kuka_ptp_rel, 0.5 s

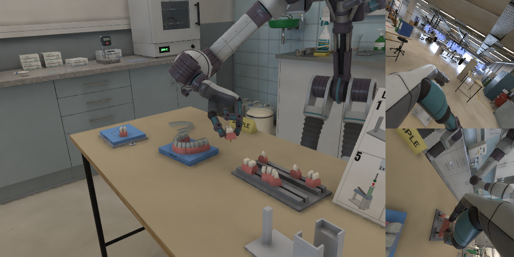R joints 48 39 -37 95 97 -77 -122, 657 -121 113, 43 47 -77, -74 67 0, 13, tips 21 33 153, 23 79 155, 9 54 82. L joints 39 33 0 124 45 -66 77, 715 220 464, 43 -81 -39, -89 -45 -5, 119, tips 21 13 152, 30 -130 154, 6 -130 154. Torso joints 527. Camera 1411 376 449, -71 -61 -34, -64 77 -6

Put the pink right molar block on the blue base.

R: PTP_REL {A1 -11.21, A2 11.84, A3 10.10, A4 3.94, A5 0.17, A6 14.30, A7 8.92}
R: GRIP(0.0)
R: SET_middle({middle_x 0.0, middle_y 1.2, middle_z -1.0})
L: PTP_REL {A1 -0.13, A2 -0.03, A3 -0.03, A4 -0.03, A5 -0.05, A6 0.05, A7 -0.03}
